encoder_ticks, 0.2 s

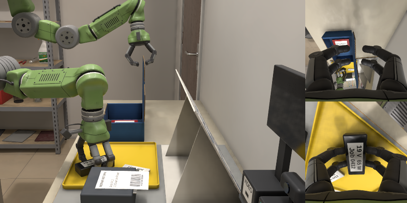R joints 21 -13 45 64 41 -120 -104, 449 -339 20, 0 0 -100, -56 83 0, 39, tips 18 -28 131, 18 27 130, -18 27 130, -18 -28 130. L joints 2 9 53 59 78 -149 -115, 585 152 228, 13 -26 -96, 99 0 13, 26, tips 19 21 130, 18 -21 131, -18 -21 130, -18 21 131. Torso joints 770. Base. Camera 582 -1134 456, 4 96 -29, 100 -3 1
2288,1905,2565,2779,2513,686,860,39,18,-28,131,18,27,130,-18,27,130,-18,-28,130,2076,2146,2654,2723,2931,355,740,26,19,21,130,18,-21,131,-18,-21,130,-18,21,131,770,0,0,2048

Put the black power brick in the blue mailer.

2287,1894,2592,2784,2532,653,881,24,18,-22,128,18,15,126,-18,16,126,-18,-17,126,2076,2145,2654,2724,2932,354,740,26,19,21,130,18,-21,131,-18,-21,130,-18,20,130,770,0,0,2048
